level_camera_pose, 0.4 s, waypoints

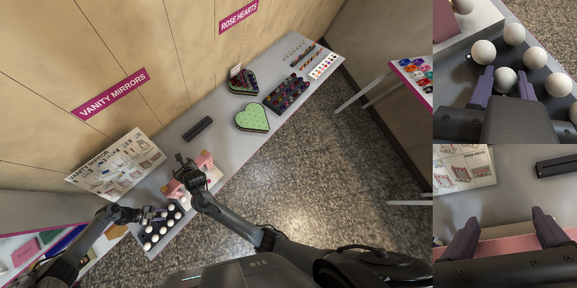R -173 709 167, -44 78 44, 71 0 70, 80. L -310 943 -66, 77 64 0, -1 0 -100, 35. Base. Head -10 68. Camera 988, 0 93 37, 100 0 0
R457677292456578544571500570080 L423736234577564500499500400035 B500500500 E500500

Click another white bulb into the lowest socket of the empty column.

R458678291457579544571500570080 L423734233576565501501500400000 E501500
